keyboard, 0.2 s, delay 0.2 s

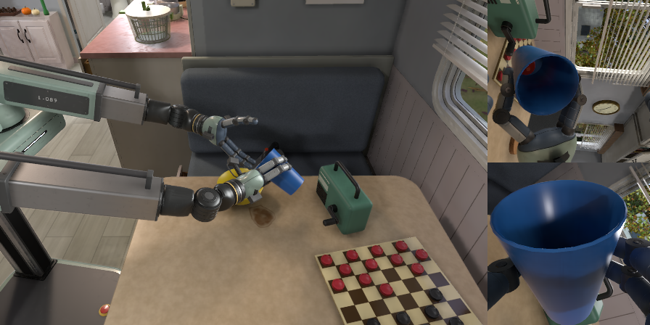R 88 585 686, 73 16 66, 43 -87 -26, 59, tips 0 -42 145, 12 35 147, -12 34 146. L 15 538 750, 87 7 -49, 6 -100 -3, 126, tips 0 75 145, 12 -74 147, -12 -74 147. Camera 760, -1 63 78, 100 1 0

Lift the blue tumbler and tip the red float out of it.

R> a2 f1 w2 k1 l1 x15
